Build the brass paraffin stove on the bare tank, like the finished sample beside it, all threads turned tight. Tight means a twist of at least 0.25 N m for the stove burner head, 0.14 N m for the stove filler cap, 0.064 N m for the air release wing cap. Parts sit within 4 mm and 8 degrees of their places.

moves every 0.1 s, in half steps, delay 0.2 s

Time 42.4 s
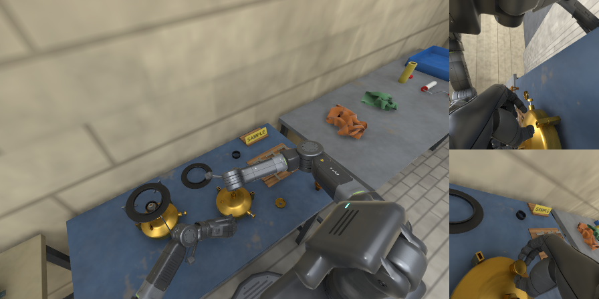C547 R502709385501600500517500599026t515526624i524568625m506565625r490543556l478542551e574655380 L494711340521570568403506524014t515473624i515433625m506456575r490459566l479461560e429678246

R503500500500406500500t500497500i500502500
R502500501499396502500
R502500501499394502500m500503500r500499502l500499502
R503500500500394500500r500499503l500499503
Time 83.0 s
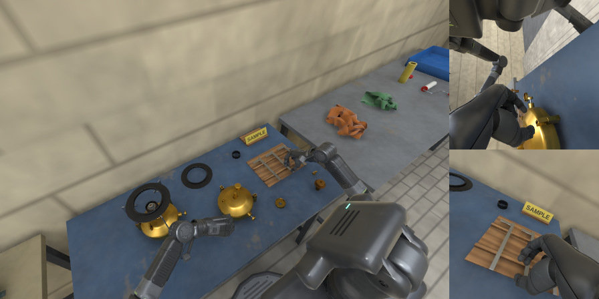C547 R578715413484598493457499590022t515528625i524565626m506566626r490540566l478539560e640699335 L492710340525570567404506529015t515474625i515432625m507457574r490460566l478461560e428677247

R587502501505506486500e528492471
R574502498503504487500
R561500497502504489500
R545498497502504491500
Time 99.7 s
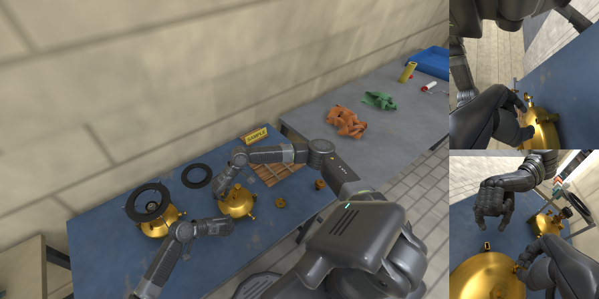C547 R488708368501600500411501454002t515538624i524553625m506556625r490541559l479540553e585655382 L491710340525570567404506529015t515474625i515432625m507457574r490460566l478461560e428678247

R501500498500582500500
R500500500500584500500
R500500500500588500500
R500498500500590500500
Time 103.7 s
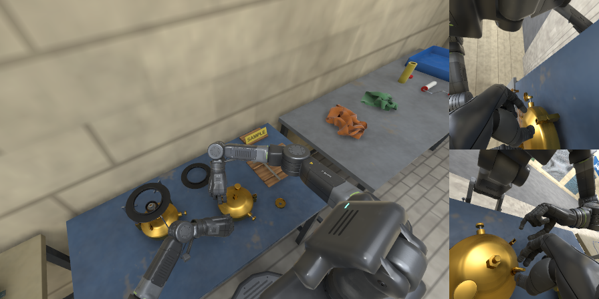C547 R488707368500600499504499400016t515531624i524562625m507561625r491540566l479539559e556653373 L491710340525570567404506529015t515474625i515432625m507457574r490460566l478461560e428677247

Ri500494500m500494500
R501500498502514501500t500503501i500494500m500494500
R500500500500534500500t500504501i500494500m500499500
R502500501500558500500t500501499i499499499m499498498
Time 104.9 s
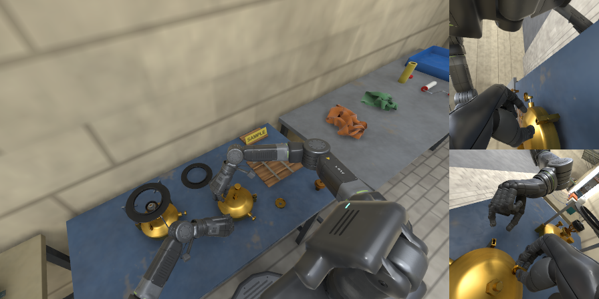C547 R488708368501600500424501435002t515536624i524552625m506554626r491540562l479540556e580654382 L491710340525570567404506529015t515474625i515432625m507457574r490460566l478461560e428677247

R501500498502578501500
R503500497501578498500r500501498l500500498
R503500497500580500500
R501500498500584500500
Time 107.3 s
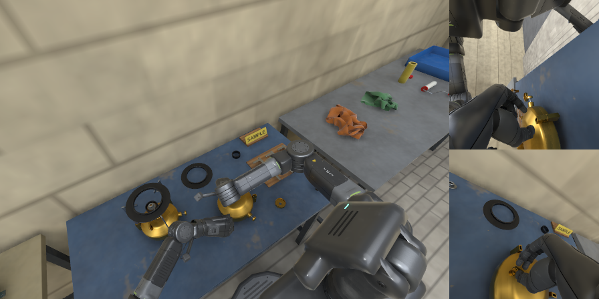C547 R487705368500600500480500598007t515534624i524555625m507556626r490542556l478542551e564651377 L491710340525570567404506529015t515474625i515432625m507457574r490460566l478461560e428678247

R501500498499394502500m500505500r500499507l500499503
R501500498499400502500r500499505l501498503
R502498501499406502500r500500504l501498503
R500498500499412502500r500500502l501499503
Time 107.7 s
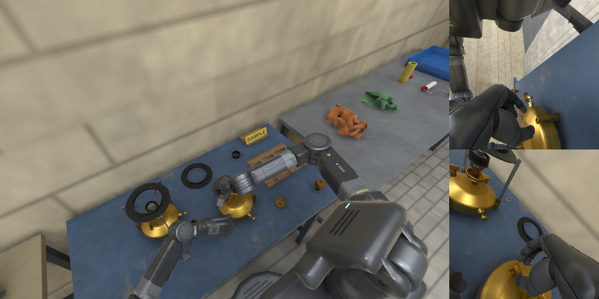C547 R488705367501600500416501554022t515528624i524565625m507565625r490540562l478540555e584648383 L491710340525570567404506529015t515474625i515432625m507457574r490460566l478461560e428677247

R500498500499418502500r500500502
R500500500499422502500
R502498501500424500500r500500501l500500501
R501498498502424501500l500500501e478534494
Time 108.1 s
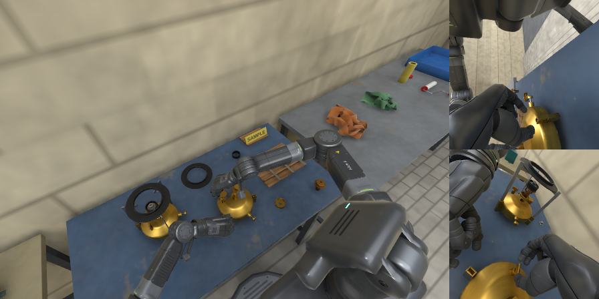C547 R488705367501600500400501502022t515528624i524565625m507566625r490540565l479539558e588646384 L491710340525570567404506529015t515474625i515432625m507457574r490460566l478461560e428677247

R500500497500420500500l500500501e465558488
R501502498500410500500
R503502497500398500500
R501504498499394502500
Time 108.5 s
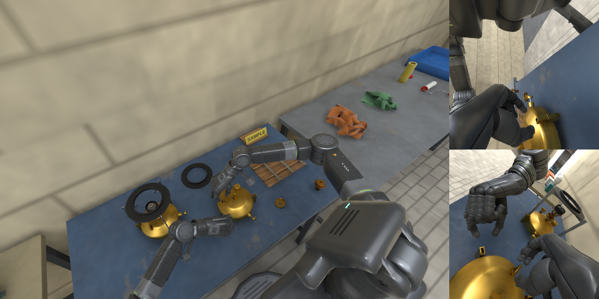C547 R488705368501600500413501450022t515528624i524565625m507566625r490540566l479539559e584652382 L491710340525570567404506529015t515474625i515432625m507457574r490460566l478461560e428677247

R501512498500396500500t500502500i500498500m500497500
R503514497500408500500t500504500i500496500m500495500e407492466
R501512498500428500500e426488469
R503508500503460500500t500503500i500496500m500495500
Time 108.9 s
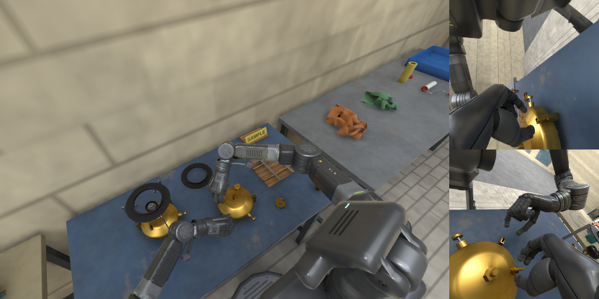C547 R488707367500600499477499403020t515529624i524564625m507564625r490540566l479539559e562656376 L491710340525571566404506529015t515474625i515432625m507457574r490460566l478461560e428677247

R503504500503484500500t500503500i500496500m500495500
Rt500503500i500496500m500495500
R502500501500504500500t500503500i500495500m500495500
R500500500500522500500t500503500i500495500m500495500
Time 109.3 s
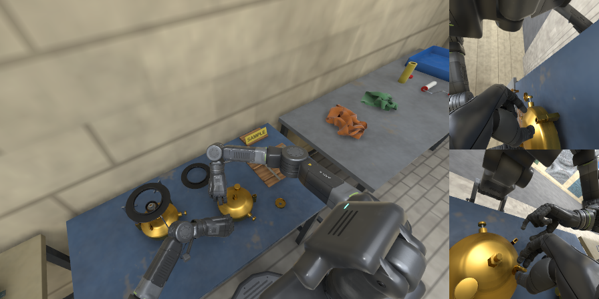C547 R488708367500600500502500400010t515533624i524559625m507558625r490540566l479539559e557655373 L491710340525570566404506529015t515474625i515432625m507457574r490460566l478461560e428678247

R500500500500542500500t500503500i500495500m499500500
R502500501500564500500t500499500i500495500
R502500501500580500500t500503499i499499499m499496498e581508529
R503500500500586500500t501507498i499498499m500492497r500500498l500501498
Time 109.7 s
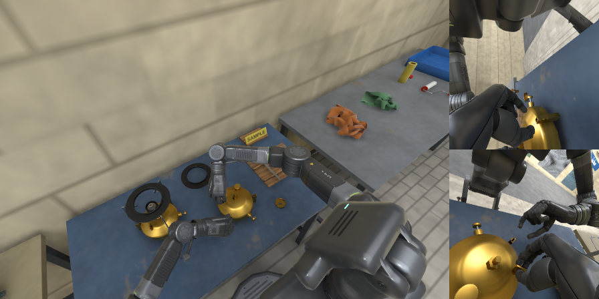C547 R488708367500600500488500401004t515536624i524554625m507555626r490540566l479539559e561656375 L491710340525570567404506529015t515474625i515432625m507457574r490460566l478461560e428678247

R502498501502588501500t501511497i498497498r500500497l501500497
R502498501502588501500i499496498l501501497
R503498500499588502500t501510497i499494498m499493498r500500497l501501498e566480516
R503498500499584502500m499493497r500500497l500500498
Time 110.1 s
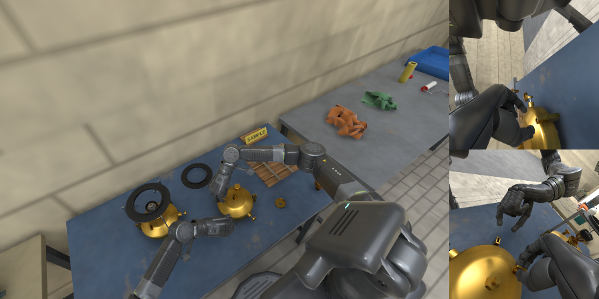C547 R487708367501600500435501424002t515537624i524553625m507555626r490540564l479539557e577657380 L491710340525570567404506529015t515474625i515432625m507457574r490460566l478461560e428678247

R503498500500582500500l500500498
R501498498502580501500r500500497l500500498e521494503
R501498498502580501500
R501498498500582500500r500501497l500501498
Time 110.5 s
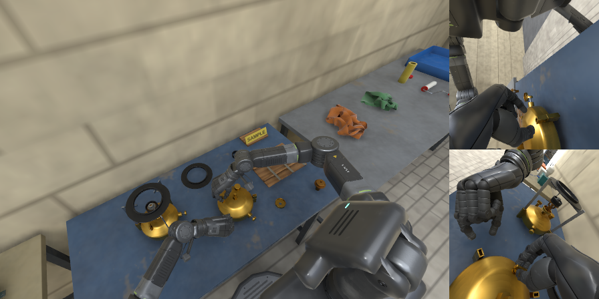C547 R488708368501600500403501475002t515537624i524553625m506554626r490540561l479540555e587653383 L491710340525570566404506529015t515474625i515432625m507457574r490460566l478461560e428678247

R501498498500584500500
R500498500500586500500
R500498500501588498500i499496498r499501498l500501499
R500498500501588498500e434518485
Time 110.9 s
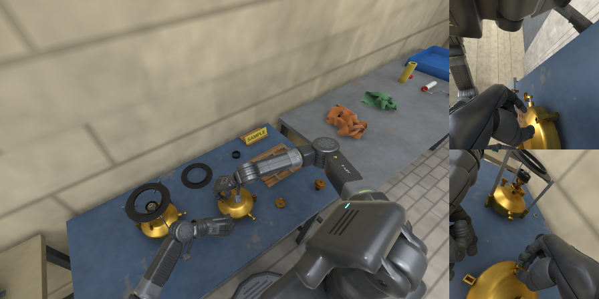C547 R488708368500600499408500539002t515537624i524553625m507554626r491541558l479541552e585656382 L491710340525570566404506529015t515474625i515432625m507457574r490460566l478461560e428678247

R500498500503588500500
R500498500503588500500
R500498500501588498500r500502499e422516471
R501498498500580497500
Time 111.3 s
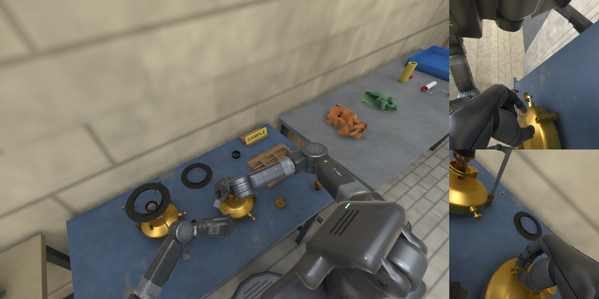C547 R488708368499600499442500582002t515536624i524553625m506554626r490542556l478542551e576659379 L492710340525571566404506529015t515474625i515432625m507457574r490460566l478461560e428678247

R501498498500566497500e442494478
R501498498501544498500
Re477488493
hold
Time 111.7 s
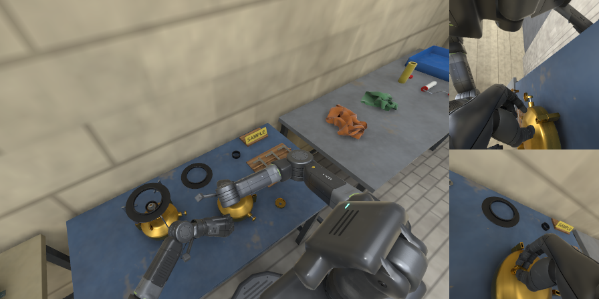C547 R488708368499600499494501600002t515537624i524553625m506554626r490543556l478542551e563662374 L491710340525570567404506529015t515474625i515432625m507457574r490460566l478461560e428678247

hold
R500494497t500508498i499497499m500496498e496490502
R500488497t500502500i500499500m500499500e493480502
R500482497t500499500i500501500m500501500e495476503
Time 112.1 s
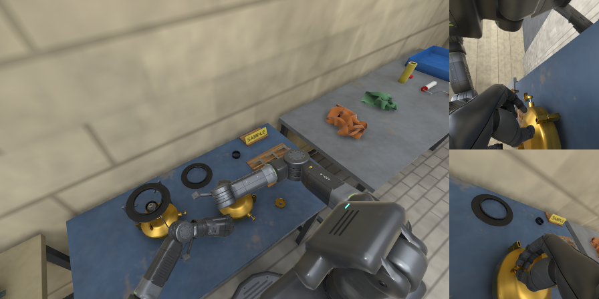C547 R488708368500600500502500600002t515537624i524553625m506554626r490543556l478542551e560660374 L491710340525570567404506529015t515474625i515432625m507457574r490460566l478461560e428678247

R500480497500496500500t500499500i500501500e500476506
R501488498500476500500t500498499i500502499m500502499e514478512
R503494500500450500500t500497500i500503500m500502500e541480523
R503496500500422500500t500493500i500508500m500508500r500499502l500499502
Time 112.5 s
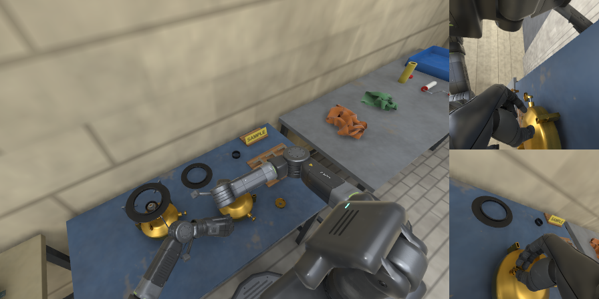C547 R487706367500600500501500600004t515536624i524554625m507556626r490543556l478542551e559656374 L491710340525570567404506529015t515474625i515432625m507457574r490460566l478461560e428677247

R503498500498404499500t500493501i500509501m500509500r500496503l500498504
R500498500500394500500t500496500i500508500r500499505l500499503
R501500498500392500500r500499503l501499505
R501500498499396502500i500502500r500500506
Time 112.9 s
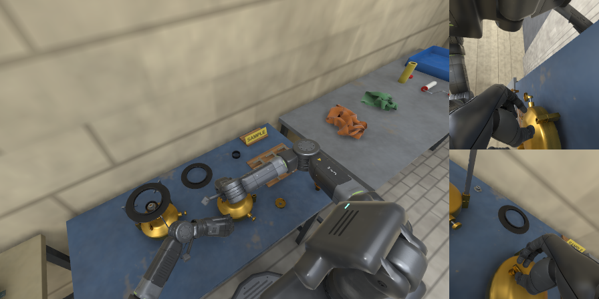C547 R487705367500600500454500589017t515530624i524561625m507562626r490542557l478541553e571652380 L491710340525570567404506529015t515474625i515432625m507457574r490460566l478461560e428678247

R501500498499400502500r500499505l501499504
R500498500499408502500r500499504l500500502
R500498500499418502500r500500502
R500498500499422502500l500500501
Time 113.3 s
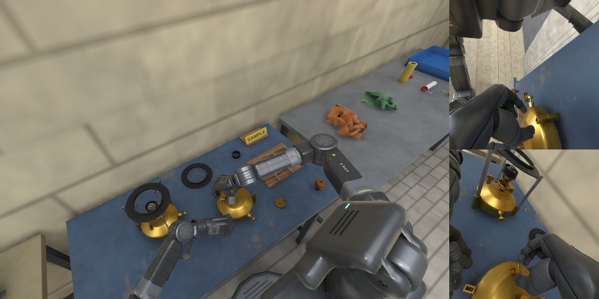C547 R488705367501600500406501533022t515529624i524565625m507566626r490540564l479539558e586650383 L491710340525570567404506529015t515474625i515432625m507457574r490460566l478461560e428678247

R500500500499422502500
R500498500499420502500
R501500498500418500500
R503500497500408500500
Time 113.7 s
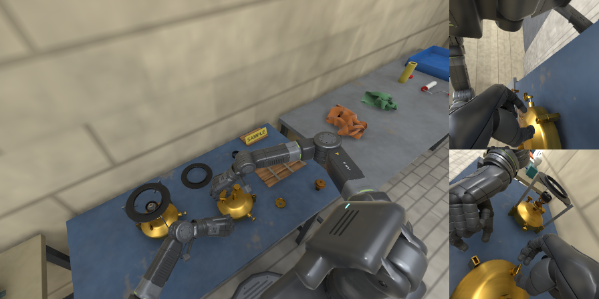C547 R487705367501600500403500477022t515529624i524565625m507566626r490540566l478539560e587649383 L491710340525570567404506529015t515474625i515432625m507457574r490460566l478461560e428678247

R503502497500400500500
R501506498499394502500
R500512497499398502500t500503500i500496500m500495499
R503514497500414500500t500504500i500495500m500494499
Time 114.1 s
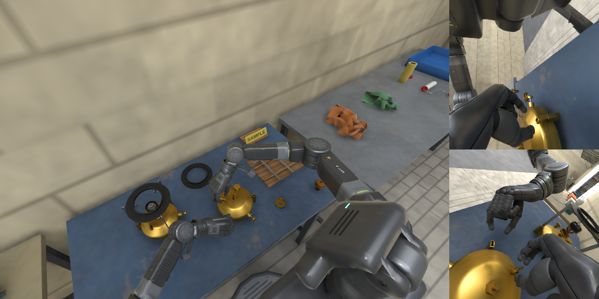C547 R488705367501600500436500423022t515529624i524565625m507566626r490540566l478539560e577654381 L491710340525571566404506529015t515474625i515432625m507457574r490460566l478461560e428678247

R501512498503436500500t500504500i500495500
R503506500503466500500t500504500i500495500m500495500
R503502500t500504500i500495500m500496500
Ri500495500m500496500
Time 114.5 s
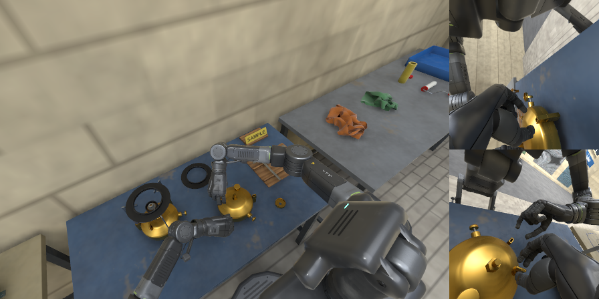C547 R488708367500600499492499400014t515532624i524561625m507560625r490540566l478539560e560656375 L491710340525570566404506529015t515474625i515432625m507457574r490460566l478461560e428678247

R500500500500506500500t500504500i500495500m500495500
R500500500500524500500t500504500i500495500e522498511
R501500498500546500500t500501500i499498500m499500500
R503500500502566501500t501505498i499499499m499498498r500500499l500500499
